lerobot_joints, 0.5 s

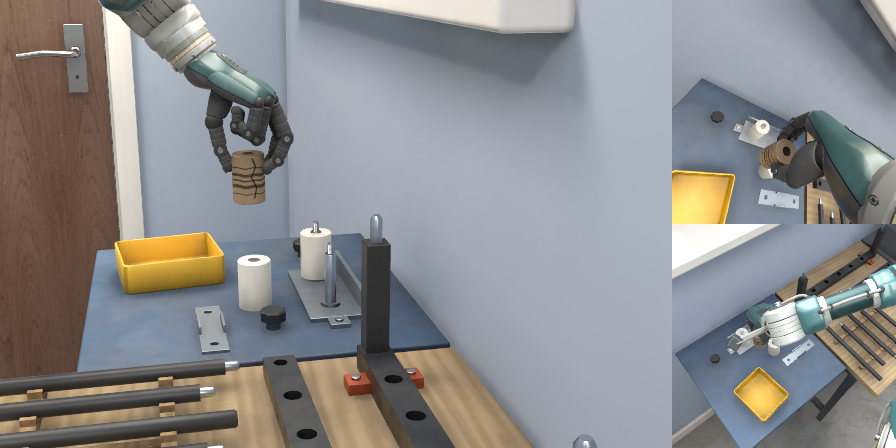R joints -19 127 24 124 81 -68 90, 477 -284 969, -1 0 -100, 84 -54 0, 32, tips 15 24 124, 24 71 125, 7 72 125, -10 43 56, -22 42 51. Torso joints 563. Base. Camera 10 -1204 1197, 52 80 -29, 84 -54 0
{"j1.pos": -18.7, "j2.pos": 126.6, "j3.pos": 23.8, "j4.pos": 124.4, "j5.pos": 80.6, "j6.pos": -67.9, "j7.pos": 90.0, "grip.pos": 33, "thumb_x.pos": 15.2, "thumb_y.pos": 24.3, "thumb_z.pos": 124.0, "index_x.pos": 23.8, "index_y.pos": 70.7, "index_z.pos": 124.8, "middle_x.pos": 6.6, "middle_y.pos": 72.2, "middle_z.pos": 124.7, "ring_x.pos": -10.1, "ring_y.pos": 42.6, "ring_z.pos": 55.9, "little_x.pos": -21.9, "little_y.pos": 41.6, "little_z.pos": 51.3, "t1.pos": 562.6, "forward.pos": 0.0, "left.pos": 0.0, "turn_left.pos": 0.0}

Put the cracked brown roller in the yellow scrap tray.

{"j1.pos": -32.0, "j2.pos": 135.5, "j3.pos": 36.4, "j4.pos": 136.6, "j5.pos": 76.7, "j6.pos": -73.4, "j7.pos": 116.3, "grip.pos": 18, "thumb_x.pos": 16.6, "thumb_y.pos": 44.1, "thumb_z.pos": 118.9, "index_x.pos": 22.6, "index_y.pos": 61.5, "index_z.pos": 122.8, "middle_x.pos": 6.3, "middle_y.pos": 63.7, "middle_z.pos": 122.2, "ring_x.pos": -10.5, "ring_y.pos": 42.1, "ring_z.pos": 56.3, "little_x.pos": -21.2, "little_y.pos": 40.7, "little_z.pos": 52.0, "t1.pos": 563.3, "forward.pos": 0.0, "left.pos": 0.0, "turn_left.pos": 0.0}
